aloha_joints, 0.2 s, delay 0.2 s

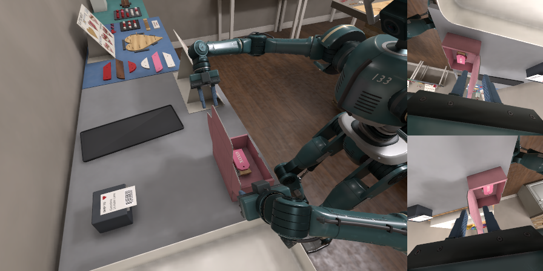R joints 82 40 -68 64 117 -86 -65, 575 -181 202, -2 68 -73, -100 0 3, 35. L joints 87 47 -78 67 125 -81 -68, 567 219 200, 2 -69 -72, 100 4 -1, 34. Torso joints 366. Base. Camera 736 514 756, -13 -69 -71, -97 23 -5
[1.513, 0.824, -1.367, 1.172, 2.186, -1.415, -1.195, 0.31, 1.434, 0.696, -1.187, 1.115, 2.046, -1.502, -1.128, 0.32, 0.366, 0.000, 0.000, 0.000]

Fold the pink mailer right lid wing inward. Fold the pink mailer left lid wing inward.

[1.499, 0.796, -1.351, 1.116, 2.198, -1.423, -1.251, 0.31, 1.419, 0.655, -1.169, 1.039, 2.053, -1.500, -1.212, 0.32, 0.366, 0.000, 0.000, 0.000]
